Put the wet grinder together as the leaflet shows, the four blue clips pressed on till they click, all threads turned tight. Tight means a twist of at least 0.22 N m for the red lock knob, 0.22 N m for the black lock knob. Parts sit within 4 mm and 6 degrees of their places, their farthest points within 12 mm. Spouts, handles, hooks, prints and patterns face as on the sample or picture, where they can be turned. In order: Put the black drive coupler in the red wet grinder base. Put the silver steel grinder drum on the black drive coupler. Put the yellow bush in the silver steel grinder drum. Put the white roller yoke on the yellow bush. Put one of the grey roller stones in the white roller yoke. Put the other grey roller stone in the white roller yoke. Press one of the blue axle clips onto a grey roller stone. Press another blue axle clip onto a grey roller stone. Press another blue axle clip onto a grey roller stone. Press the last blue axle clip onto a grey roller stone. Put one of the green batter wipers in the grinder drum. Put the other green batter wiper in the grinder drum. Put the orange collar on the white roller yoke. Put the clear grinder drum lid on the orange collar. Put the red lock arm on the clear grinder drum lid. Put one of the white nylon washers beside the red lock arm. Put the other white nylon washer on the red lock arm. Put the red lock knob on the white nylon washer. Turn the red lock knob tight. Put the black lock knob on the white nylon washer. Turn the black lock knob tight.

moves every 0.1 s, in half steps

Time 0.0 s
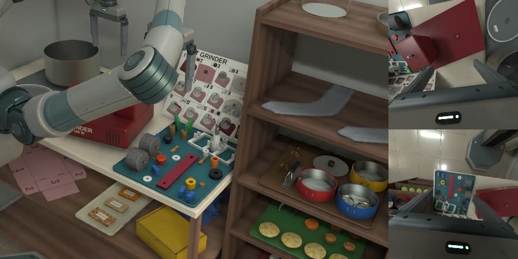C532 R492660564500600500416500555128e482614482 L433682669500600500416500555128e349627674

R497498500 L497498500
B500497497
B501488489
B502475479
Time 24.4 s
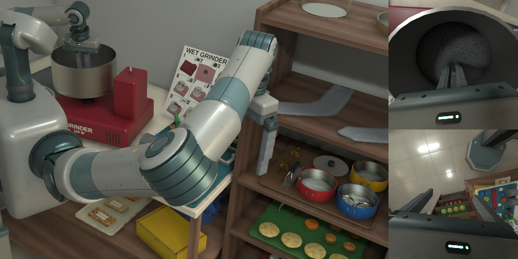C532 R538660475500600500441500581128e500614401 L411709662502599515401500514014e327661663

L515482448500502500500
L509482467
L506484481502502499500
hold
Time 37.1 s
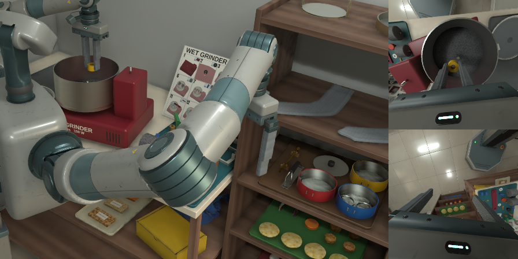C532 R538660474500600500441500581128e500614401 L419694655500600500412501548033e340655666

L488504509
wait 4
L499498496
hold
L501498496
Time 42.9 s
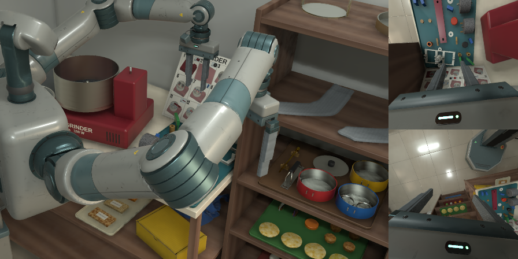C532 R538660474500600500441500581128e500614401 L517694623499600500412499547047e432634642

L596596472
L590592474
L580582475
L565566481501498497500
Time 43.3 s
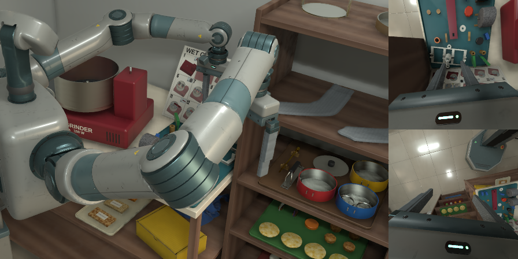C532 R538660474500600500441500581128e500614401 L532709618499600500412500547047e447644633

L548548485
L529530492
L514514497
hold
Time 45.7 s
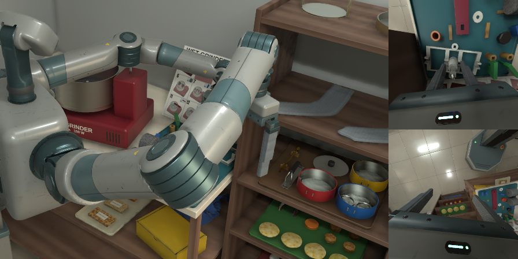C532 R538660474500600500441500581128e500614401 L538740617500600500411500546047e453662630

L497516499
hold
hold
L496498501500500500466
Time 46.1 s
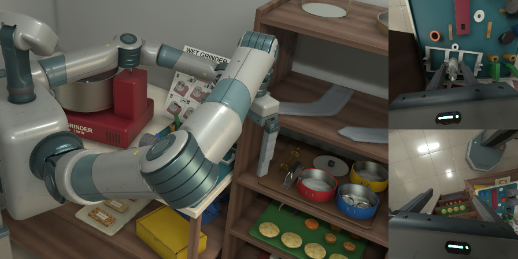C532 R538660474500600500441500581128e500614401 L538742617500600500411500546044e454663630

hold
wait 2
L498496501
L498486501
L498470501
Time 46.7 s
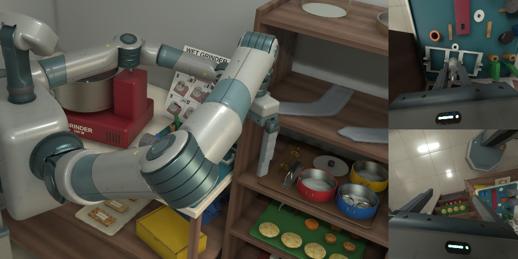C532 R538660474500600500441500581128e500614401 L538742617500600500411500546027e454663630

L497434499
L496406499
L496416499
hold
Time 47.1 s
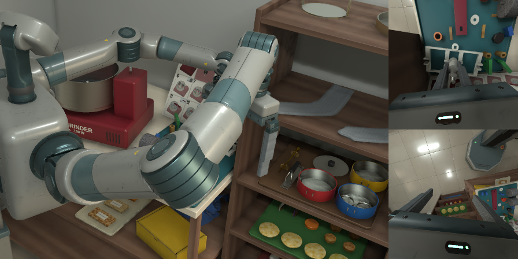C532 R538660474500600500441500581128e500614401 L538730617500600501411500546027e453657629

hold
hold
hold
hold
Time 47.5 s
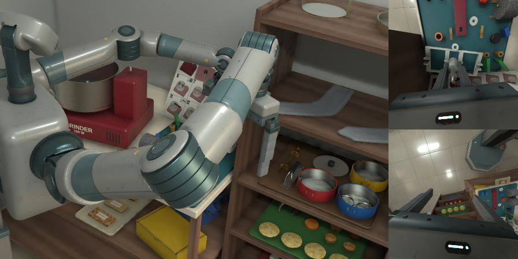C532 R538660474500600500441500581128e500614401 L538729617500600500411500546027e453656629

L470458506500498500500
L446420515500494500500
L425388523500490500500
L418380526498490501500
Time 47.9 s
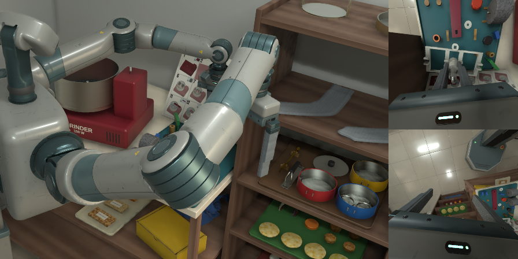C532 R538660474500600500441500581128e500614401 L532719619500600501410500544027e447649634

L418380526498490501500
L420380525498490501500e432430535
L420380525500490500500e432428529
L417378524500490500500
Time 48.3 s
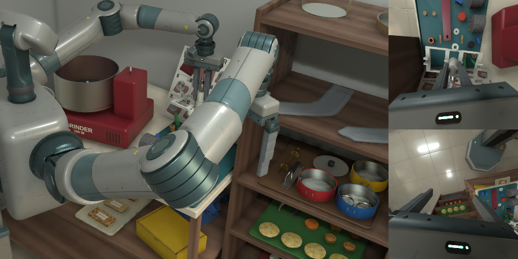C532 R538660474500600500441500581128e500614401 L519700623501600500408500538027e435638641

L415380524500490500500
L413382525498490501500
L408388527499488503500
L401396532499488503500
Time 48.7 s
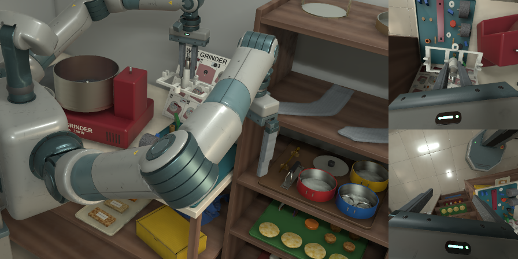C532 R538660474500600500441500581128e500614401 L505681627501600500406501533027e422628646

L391408533501488502500
L383420536500490500500e400464530
L373438538500490500500e391474535
L368452541500488500500e386486537
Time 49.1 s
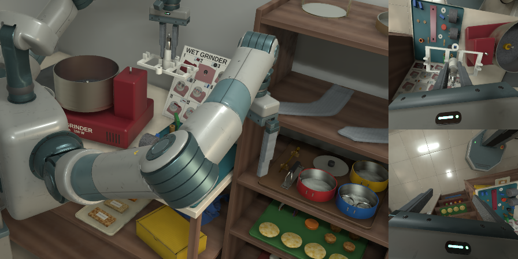C532 R538660474500600500441500581128e500614401 L487667633501600500404501527027e406621651

L364470541498488501500e382500539
L363482543499488503500e376498532
L360492542499490503500e368498524
L360496542501490502500e368506522
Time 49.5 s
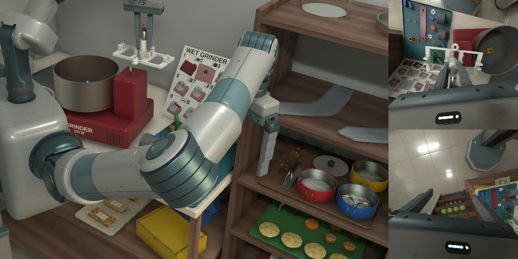C532 R538660474500600500441500581128e500614401 L465663640500600500402500520027e385620656

L360500542500490500500e370520522
L360502542500490500500e373534520
L360508542498488501500e377546519
L362518542499488503500e380554516
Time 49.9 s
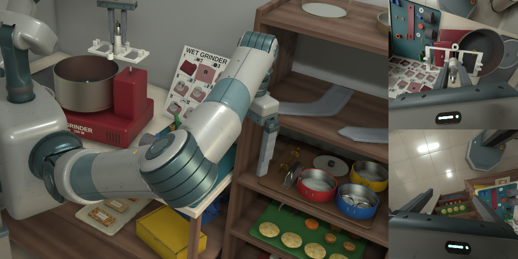C532 R538660474500600500441500581128e500615401 L442664647501600500401501514027e362625660

L368534540499488503500e385562512
L377550536501490502500
L398564529501490502500
L419570523501492502500
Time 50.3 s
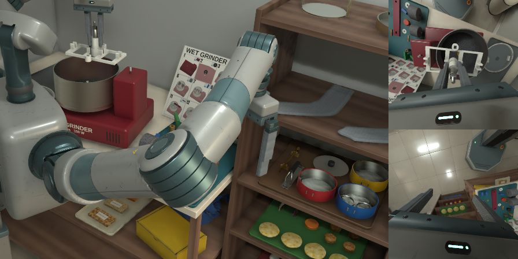C532 R538660474500600500441500581128e500614401 L422671653501600500400501508027e343636662

L443562514
L463546509500496500500
L480524503
hold
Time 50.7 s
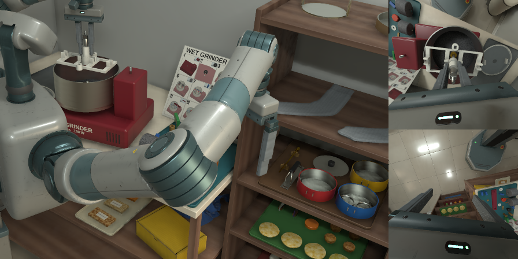C532 R538660474500600500441500581128e500614401 L414681656500600500400500505027e335645662

hold
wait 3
L499498498
L501498496
hold
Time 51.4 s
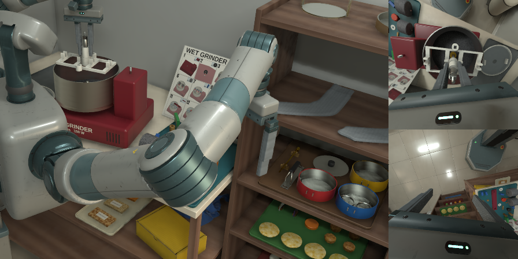C532 R538660474500600500441500581128e500614401 L414681655500600500400500505027e335645662

hold
hold
hold
L497534499
L497568499
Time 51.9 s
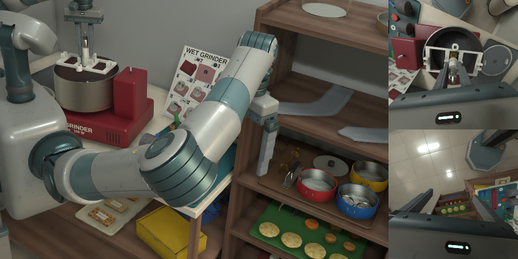C532 R538660474500600500441500581128e500614401 L414682655500600500400500505027e335645662

L495592498e482536502
L497588499
L497568497
L499548496
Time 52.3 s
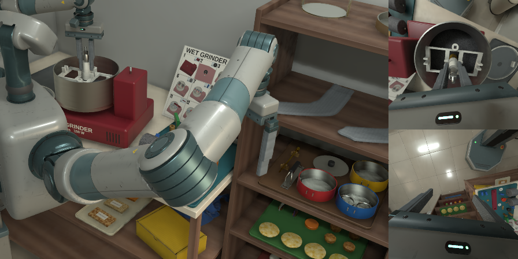C532 R538660474500600500441500581128e500614401 L414697655500600500400500505027e332651663

L499534496
L499528498
L499528498
L497526499
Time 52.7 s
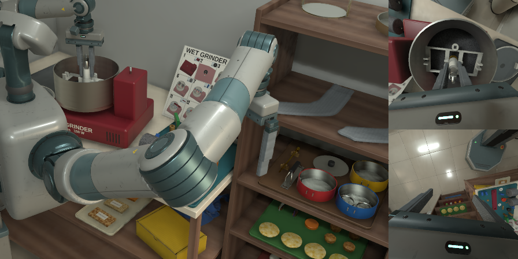C532 R538660474500600500441500581128e500614401 L414703655500600500400500505027e331654663

L497522499
L497514499
hold
L499502498
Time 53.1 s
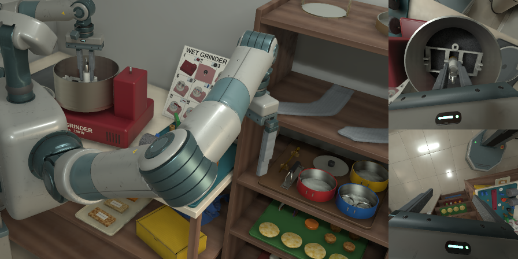C532 R538660474500600500441500581128e500614401 L414706655500600500400500505027e331655663

hold
hold
L499500498500500500513
L497492499
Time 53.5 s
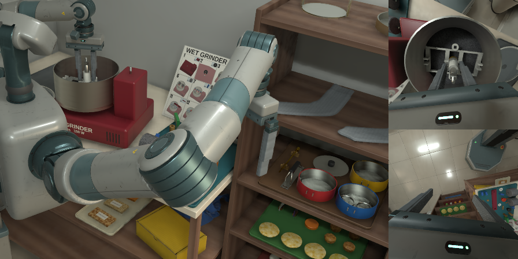C532 R538660474500600500441500581128e500614401 L414706655500600500400500505040e331655663

L497460499
L499420496
L500392489e520452497
L504388475500502500500e526440495
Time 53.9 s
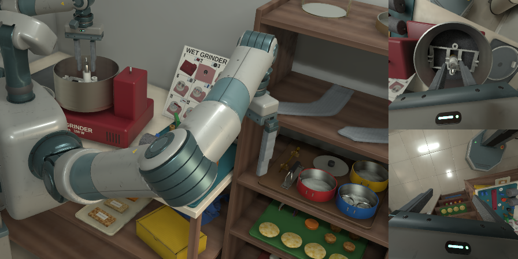C532 R538660474500600500441500581128e500614401 L414694654500600500400500505040e332652663

L515408441500506500500
L529434409500512500500
L546460387500514500500
L564476383500514500500
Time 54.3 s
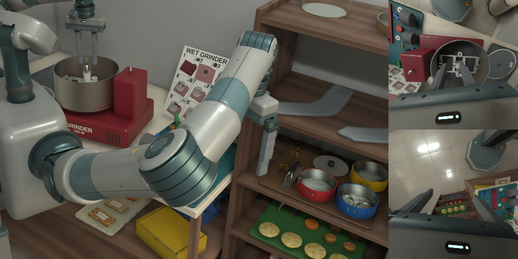C532 R538660474500600500441500581128e500614401 L418684643500600501401500510040e339641662

L581486390498514501500e605424496
L594490396498516501524e616422492
L601494402498518501500e627426486
L606498404497518499500e632436482
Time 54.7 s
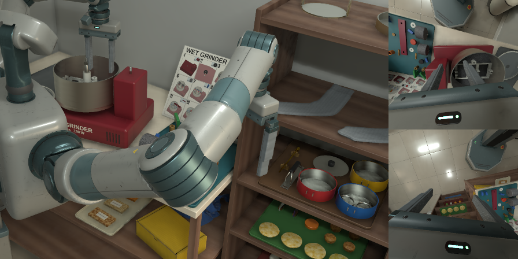C532 R538660474500600500441500581128e500614401 L434681624499600501402499520064e357628661

L610502409497516499500e636446476
L611506413497516499500e637456472
L610518417499518498500e638470471
L611534424499520498500e636482470
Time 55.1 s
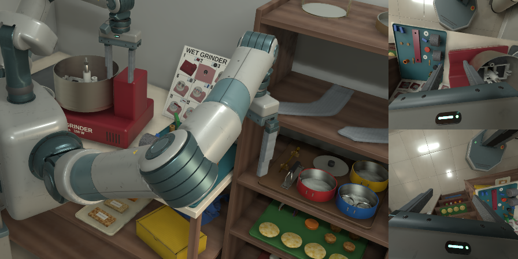C532 R538660474500600500441500581128e500614401 L453683609499600501404499529064e380620657

L603560437499520498500
L594582453499520498500
L578604474497518499500
L562618495497518497500e575562507
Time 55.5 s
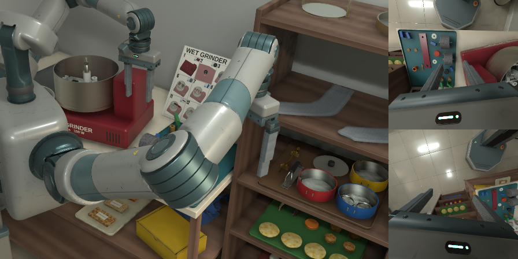C532 R538660474500600500441500581128e500614401 L468696602499600500408499540064e400622653

L546630509499516496500e557570516
L534632517499516496500e545574518
L528624518499514498500e538574518
L523608517499512498500e533568514
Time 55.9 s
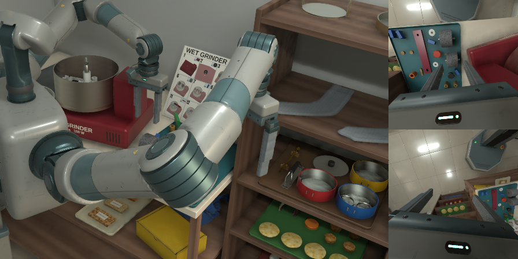C532 R538660474500600500441500581128e500614401 L475718604499600500412500548064e409633656

L516582515499510498500e524550508
L510556511e517536505
L505532507
hold
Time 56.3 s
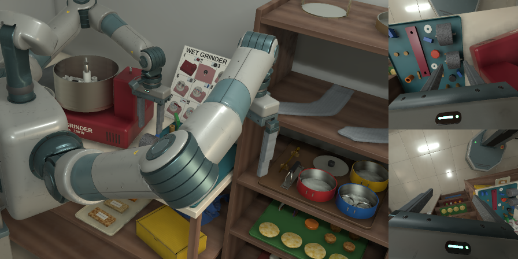C532 R538660474500600500441500581128e500614401 L477727606500600499414500551064e412640657

hold
L498498501502500499500
hold
hold
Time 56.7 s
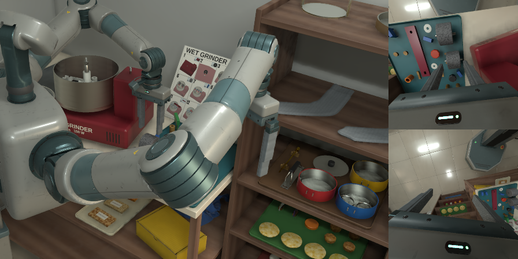C532 R538660474500600500441500581128e500614401 L477728606500600500414500551064e412641657

L494518502500502500500
L495538504
L495554504
L496554501
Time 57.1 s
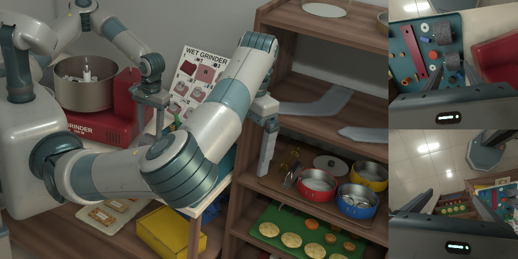C532 R538660474500600500441500581128e500614401 L477734606500600500414500552064e413644658

L496544499
L496530499
hold
hold
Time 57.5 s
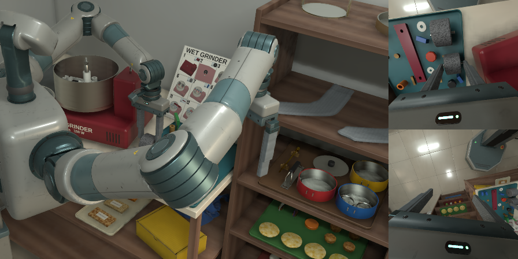C532 R538660474500600500441500581128e500614401 L477739606500600500414500552064e414647658

hold
L498498501500500500470
hold
hold
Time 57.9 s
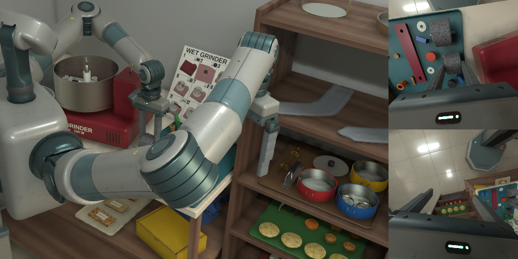C532 R538660474500600500441500581128e500614401 L477739606500600500414500552050e414647658

hold
L498496501
L498488501
L498470501
L498434501e487460494
L497406499e482446492
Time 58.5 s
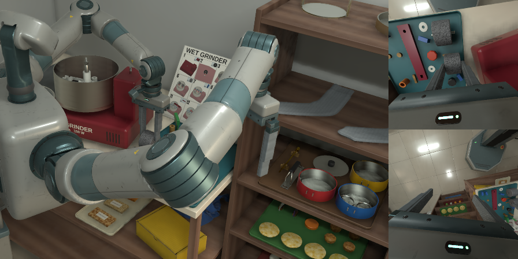C532 R538660474500600500441500581128e500614401 L477733606500600500414500552050e413645658

L497414499
L497446499
hold
hold
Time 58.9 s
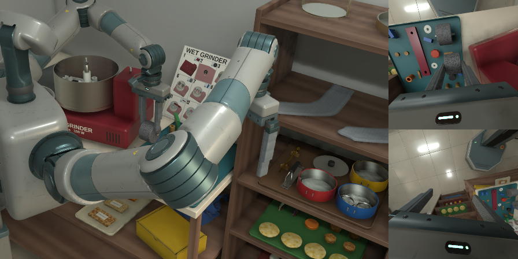C532 R538660474500600500441500581128e500614401 L477725606500600500414500552050e411639657

hold
hold
hold
hold
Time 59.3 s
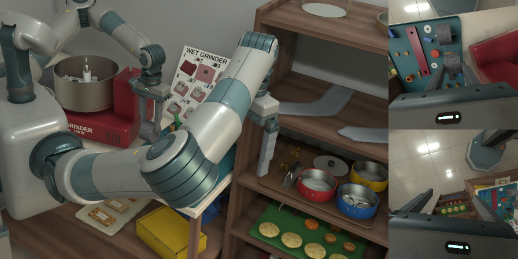C532 R538660474500600500441500581128e500614401 L477725606500600500414500552050e411639657

L496496501
hold
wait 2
L489450506
L483404512500496500500
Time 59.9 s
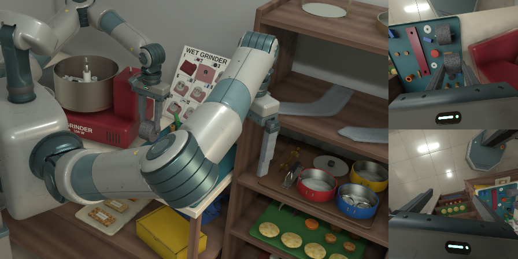C532 R538660474500600500441500581128e500615401 L476722607499600500414500552050e411639657

L477364519499494498500e451438494
L475356518499492498500e450434491
L475356518e451434488
L477356519500494500500e456438484
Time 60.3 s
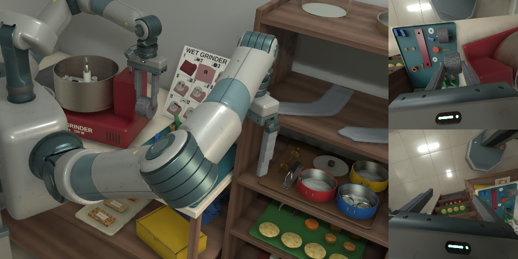C532 R538660474500600500441500581128e500614401 L473699610500600500412500548050e402629656

L475356520500494500500e457440482
L472356523500492500500e457444482
L464360530502492499500e452450485
L454366538502492499500e447456488
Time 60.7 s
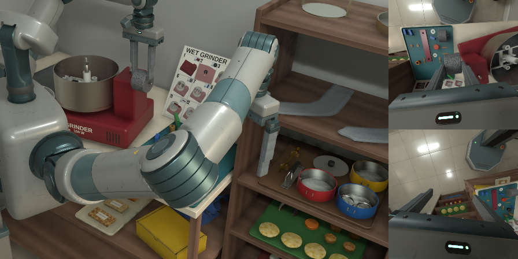C532 R538660474500600500441500581128e500614401 L468676614500600500410500545050e394619654

L440382552502492499500e433470497
L426400565500492500500e421486505
L412430579500492500500e409504518
L400458587500492500500e401522525
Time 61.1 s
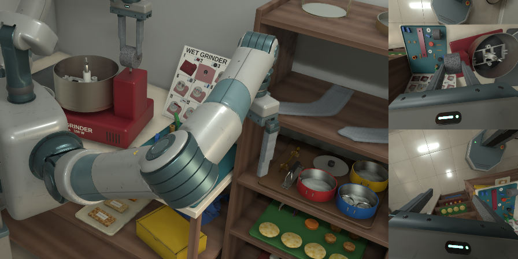C532 R538660474500600500441500581128e500615401 L456661625500600500409500540050e382616654

L395490591500492500500e395540532
L393516592500492500500e395554532
L402544587500492500500e399566532
L412570579500492500500e407574530
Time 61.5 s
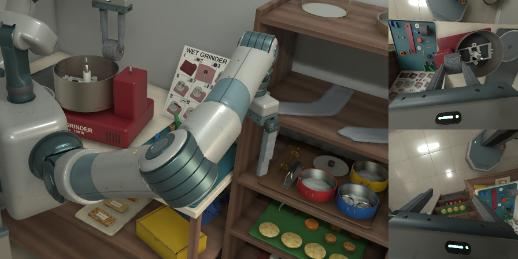C532 R538660474500600500441500581128e500615401 L440664640501600500407501536050e363623659

L427596563501492502500e417578528
L441610549501492502500e430580525
L454608538e444574520
L463598528500494500500e454564515
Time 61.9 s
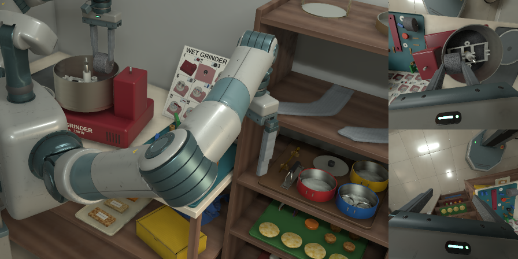C532 R538660474500600500441500581128e500614401 L430683649500600500405500533050e351637664

L473576520e465546509
L481552513
L489526506
hold
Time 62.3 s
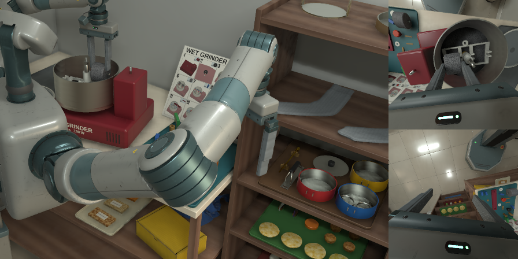C532 R538660474500600500441500581128e500614401 L427692651500600500405500531050e345643665

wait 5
L499494496
hold
hold
L501504496500498500500
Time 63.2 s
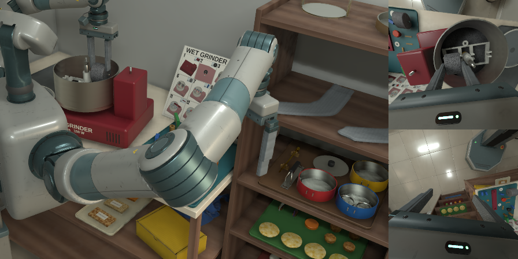C532 R538660474500600500441500581128e500614401 L427692651500600500405500531050e345644665

L502516495
L501528496
L499536498
L499540498
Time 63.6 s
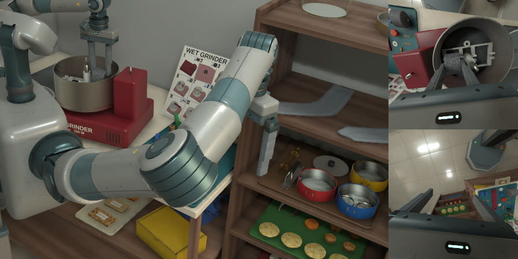C532 R538660474500600500441500581128e500614401 L428697651500600500405500530050e345645665

L499542498
L499542498
L497540499
L497530499
